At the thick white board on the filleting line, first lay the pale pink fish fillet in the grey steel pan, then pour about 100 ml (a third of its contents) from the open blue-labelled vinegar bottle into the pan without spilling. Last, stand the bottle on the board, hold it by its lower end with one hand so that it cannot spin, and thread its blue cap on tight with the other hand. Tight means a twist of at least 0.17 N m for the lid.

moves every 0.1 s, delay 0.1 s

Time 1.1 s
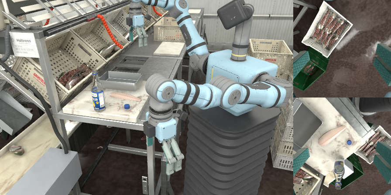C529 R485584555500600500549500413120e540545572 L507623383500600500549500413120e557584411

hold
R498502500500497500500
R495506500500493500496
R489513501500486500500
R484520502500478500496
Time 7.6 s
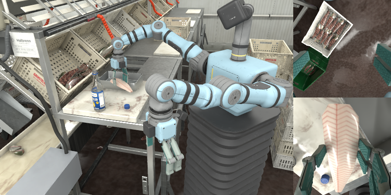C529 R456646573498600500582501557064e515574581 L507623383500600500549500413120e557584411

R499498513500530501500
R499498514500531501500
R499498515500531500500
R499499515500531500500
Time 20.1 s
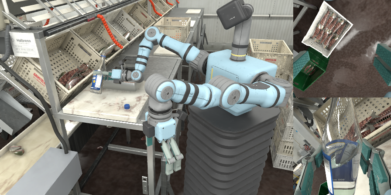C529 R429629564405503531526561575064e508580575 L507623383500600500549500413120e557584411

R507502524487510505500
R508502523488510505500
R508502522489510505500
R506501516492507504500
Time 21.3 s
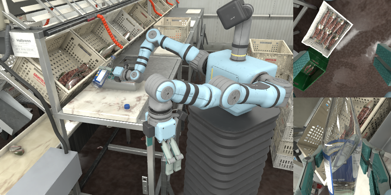C529 R433632580414504551532582548064e510584580 L507623383500600500549500413120e557584411

R498510495490500506500
R498513494487500507500
R499512494486500508500
R500509495486500508500
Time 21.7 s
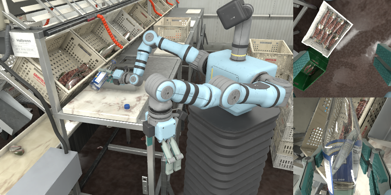C529 R432636579414502550524589538064e505585573 L507623384500600500549500413120e557584411

R501506496487500507500
R501503498488500507500
R501500499490500506500
R501497498491500505500
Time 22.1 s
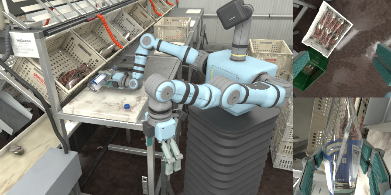C529 R431641577413501550511598517064e501586567 L507623383500600500549500413120e557584411

R501496499492500505500
R502496499493500505500
R502495499495500504500
R502494500495500503500
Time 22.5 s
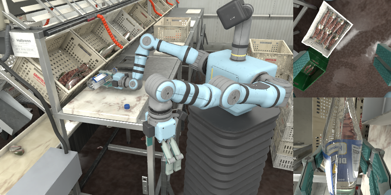C529 R431640577413501549504600505064e501586567 L507623383500600500549500413120e557584411

R502494500496500503500
R502494500497500503500
R501495500498500502500
hold
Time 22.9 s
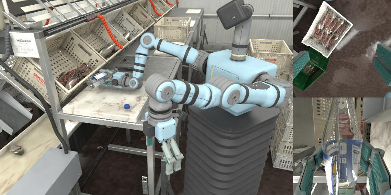C529 R431638577413500549500600499064e502586568 L507623383500600500549500413120e557584411

hold
hold
hold
hold
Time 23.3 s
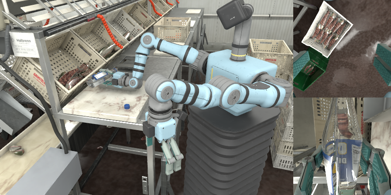C529 R431638577413500549499600499064e502585569 L507623383500600500549500413120e557584411

hold
hold
hold
hold
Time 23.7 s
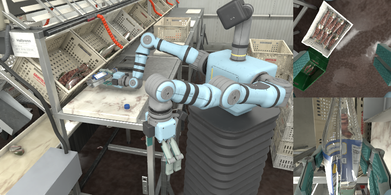C529 R431638577413500549499600499064e502585569 L507623383500600500549500413120e557584411

hold
hold
hold
hold
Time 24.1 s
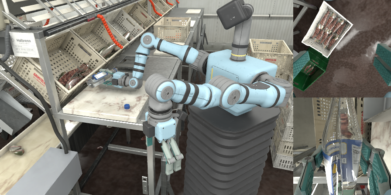C529 R431638577413500549499600499064e502585569 L507623383500600500549500413120e557584411

hold
hold
hold
hold
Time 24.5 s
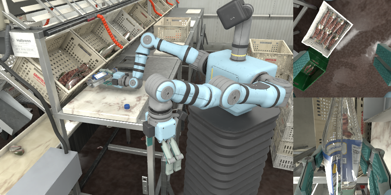C529 R431638577413500549499600499064e502585569 L507623383500600500549500413120e557584411

hold
hold
hold
hold
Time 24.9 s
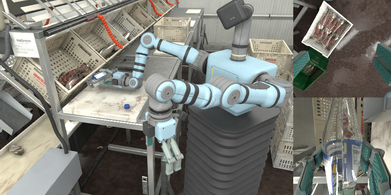C529 R431638577413500549499600499064e502585569 L507623383500600500549500413120e557584411

hold
hold
R502501499502500499500
R501504499505500497500
